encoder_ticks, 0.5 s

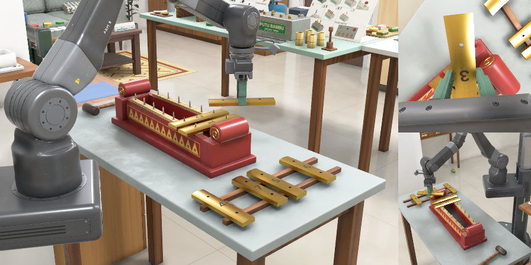R joints -34 47 70 0 63 43, 580 265 956, 1 0 -100, -16 -99 0, 40. Torso joints 476. Base. Camera 187 -1141 1441, 18 91 -37, 98 -19 -1
1667,2578,2849,2044,2761,2538,40,476,0,0,2048

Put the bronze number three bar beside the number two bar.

1526,2521,2956,2046,2715,2373,30,477,0,0,2048
